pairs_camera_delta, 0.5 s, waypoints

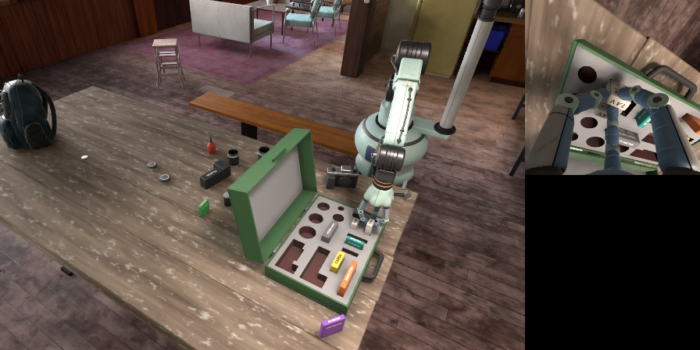R 375 155 1174, -3 82 57, -54 47 -70, 17, tips 0 -14 145, 15 9 146, -15 9 146. Base. Camera 921, 1 -80 -60

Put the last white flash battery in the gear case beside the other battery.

position x=+0 y=+9 z=+7 rotation rx=-0.1 ry=+0.0 rz=+0.0 grip=-15 thumb thumb_x=+0 thumb_y=+5 thumb_z=-2 index index_x=-15 index_y=-5 index_z=-8 middle middle_x=+15 middle_y=-5 middle_z=-7 | base forward=+0 left=+1 turn_left=+0.0
